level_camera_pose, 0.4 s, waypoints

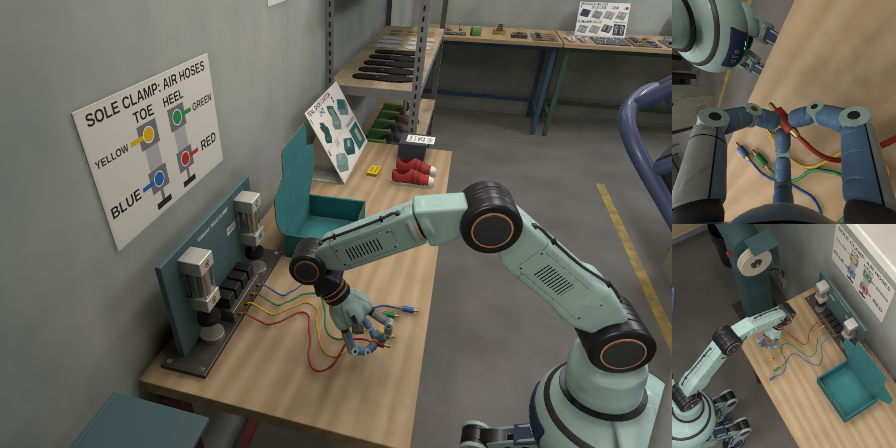R 97 755 666, 58 80 -13, -77 60 22, 12, tips 0 -13 131, 14 6 132, -13 6 132. Base. Camera 810, 0 55 83, 100 -1 0
R524689416558580487423560522012t500500500i500500500m500500500 B500500500

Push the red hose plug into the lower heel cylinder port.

R518680424553582521418556486000t500502498i490496493m510497494
